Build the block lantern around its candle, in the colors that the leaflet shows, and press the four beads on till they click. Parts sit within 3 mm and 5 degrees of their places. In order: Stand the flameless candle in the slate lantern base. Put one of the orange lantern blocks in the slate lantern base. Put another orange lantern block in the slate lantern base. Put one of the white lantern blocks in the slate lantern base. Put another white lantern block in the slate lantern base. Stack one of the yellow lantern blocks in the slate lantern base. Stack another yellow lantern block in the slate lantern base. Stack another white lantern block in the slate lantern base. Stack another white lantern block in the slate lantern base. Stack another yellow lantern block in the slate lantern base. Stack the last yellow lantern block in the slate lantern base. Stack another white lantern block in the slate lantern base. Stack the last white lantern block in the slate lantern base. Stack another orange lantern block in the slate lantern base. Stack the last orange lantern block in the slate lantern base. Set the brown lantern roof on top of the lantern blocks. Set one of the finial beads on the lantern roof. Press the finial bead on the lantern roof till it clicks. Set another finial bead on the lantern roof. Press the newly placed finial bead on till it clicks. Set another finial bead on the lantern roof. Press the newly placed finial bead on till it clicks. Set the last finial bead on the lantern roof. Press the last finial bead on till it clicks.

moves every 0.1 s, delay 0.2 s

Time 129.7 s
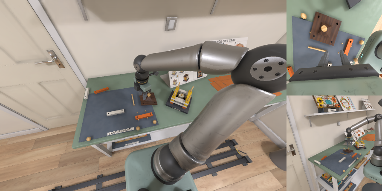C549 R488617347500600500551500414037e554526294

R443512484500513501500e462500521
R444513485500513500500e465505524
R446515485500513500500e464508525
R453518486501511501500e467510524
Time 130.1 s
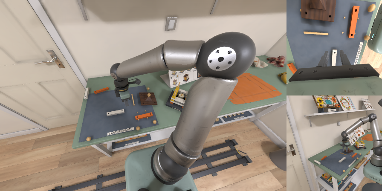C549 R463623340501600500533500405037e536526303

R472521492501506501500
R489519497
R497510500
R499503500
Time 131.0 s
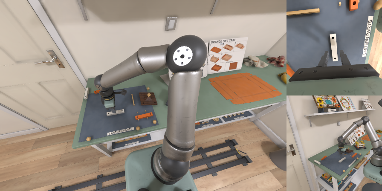C549 R449633336500600500522500403037e525530312

R500520500
R500518500
R500513500
R500507500e499504507
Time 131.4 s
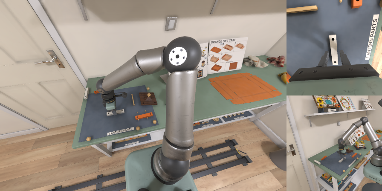C549 R449640336500600500523500403037e522532316

hold
hold
R500499500500500500463
hold
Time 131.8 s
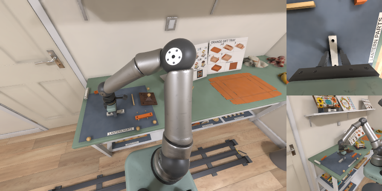C549 R449643336500600500523500403037e522534318

R500500500
hold
hold
hold
R500491500
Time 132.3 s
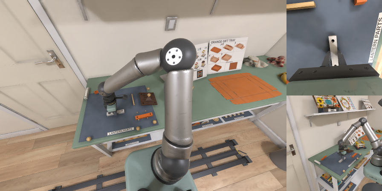C549 R449643336500600500523500403021e522534318

R503481501
R517473505500503500500
R533470510500506500500e526484470
R545473513499508500500e529484465
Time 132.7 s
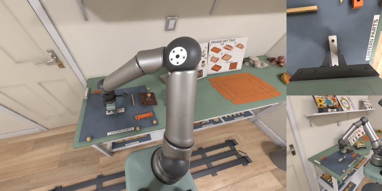C549 R453636337500600500521500402021e526530311

R552479515499509499500e525485461
R554481515500509499500e515485456
R555481515500509499500e493483445
R555481516500510499500e473485443
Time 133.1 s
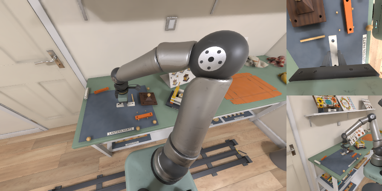C549 R474625343500600500508500400021e536522293

R554481516500510500500e461491451
R555481516500509500500e461497466
R555481516500509499500e475500483
R555480516500509499500e493501495
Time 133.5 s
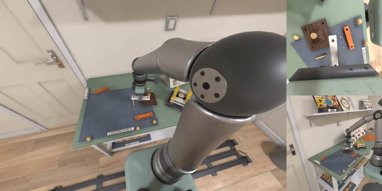C549 R499617350500600500493500400021e522518272

R556481516500510500500e506500503
R555482515500509500500e515499508
R555482516500508499500e523500510
R555484517500509499500e530501512
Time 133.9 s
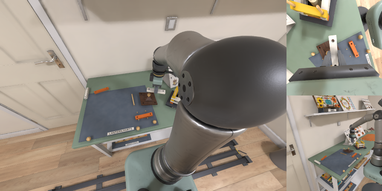C549 R523608357499600500479500402021e523518272

R555487516500509499500
R557490516500510500500
R556494517500510500500
R556499517500510499500e542510515
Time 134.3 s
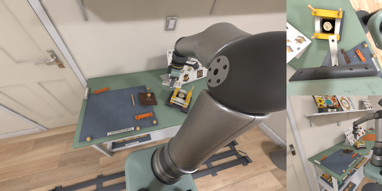C549 R548602365500600500465500406021e538519278

R550503514500509499500e539511514
R534509510500506500500
R515514505
R504510502501501499500
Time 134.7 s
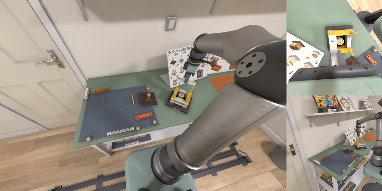C549 R569603371499600499453499412021e554524284

R501503500
hold
hold
R500504500
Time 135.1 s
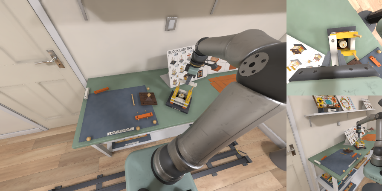C549 R570605371500600500452500412021e555524285

R500507500
R500507500
R499506500
hold
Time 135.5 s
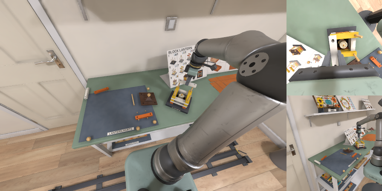C549 R570608371500600500452500412021e556524285

R500501500
hold
hold
R500506500
R500513500
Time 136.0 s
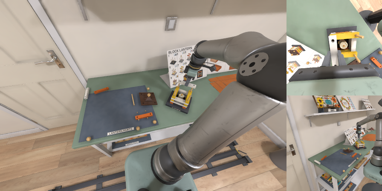C549 R570609371500600500452500412021e556524285

R500521500
R500524500
R500519500
R500511500
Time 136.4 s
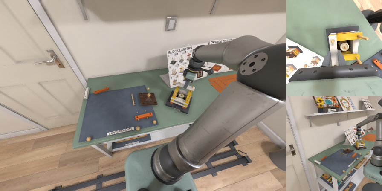C549 R570617371500600500452500412021e558526288

R500505500
R500502500
hold
hold
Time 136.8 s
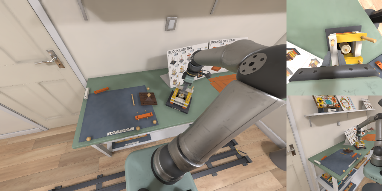C549 R570620371500600500452500412021e559526289

R500500500499500500510
R500500500499500500505
hold
hold
R500498500
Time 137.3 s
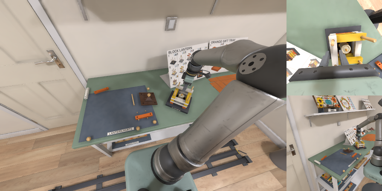C549 R570620371500600499452500412026e560526289

R500492500
R500484500e498498494
R500473500
R500464500
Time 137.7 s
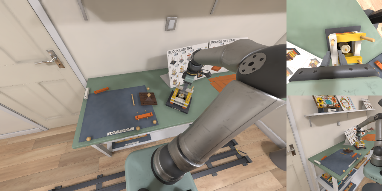C549 R570618371500600500452500412026e559526288

R499467500
R500477500
R500489500
hold
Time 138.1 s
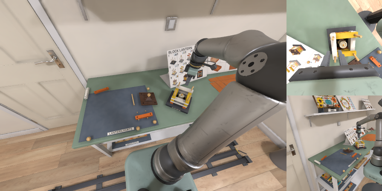C549 R570604371500600500452500412026e554524285

hold
B500501500
B500508500
R500500500 B500520500
B500534500
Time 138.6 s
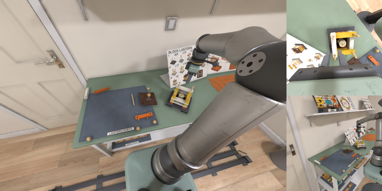C549 R570602371500600500452500412026e553524285

B500546500
B500555500
B500558500
B500558500
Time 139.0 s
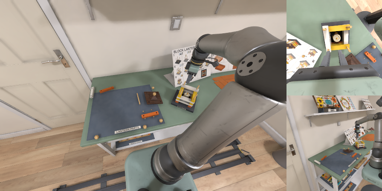C549 R570602371500600499452500412026e551524284

B500554500
B500546500
B500536501
B500523501
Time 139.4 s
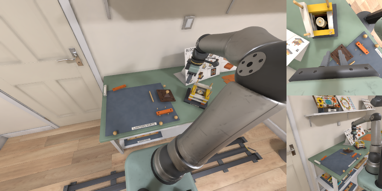C549 R570602371500600500452500412026e552524284

hold
hold
hold
hold
